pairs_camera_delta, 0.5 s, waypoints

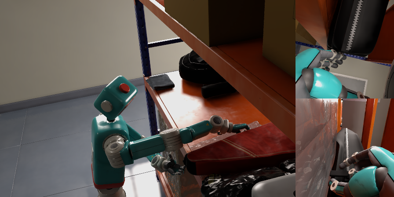R 429 166 1430, 66 75 -7, 74 -63 22, 10, tips 10 17 82, 10 45 82, 4 29 49, -6 26 43, -14 26 39. L 113 244 1308, -3 -52 -85, -74 -57 37, 61, tips 10 5 82, 14 -66 83, 3 -66 83, -8 -67 80, -19 -66 69. Camera 894, -11 -88 -47

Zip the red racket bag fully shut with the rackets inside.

R: position x=+0 y=+0 z=+0 grip=-9 thumb thumb_x=+0 thumb_y=+6 thumb_z=+0 index index_x=+1 index_y=-7 index_z=+0 middle middle_x=+0 middle_y=+0 middle_z=+0 ring ring_x=+0 ring_y=+0 ring_z=+0 little little_x=+0 little_y=+0 little_z=+0 | L: position x=+0 y=+0 z=+0 grip=+1 thumb thumb_x=+0 thumb_y=-1 thumb_z=+0 middle middle_x=+0 middle_y=+0 middle_z=+0 ring ring_x=+0 ring_y=+0 ring_z=+0 little little_x=+0 little_y=-1 little_z=-1
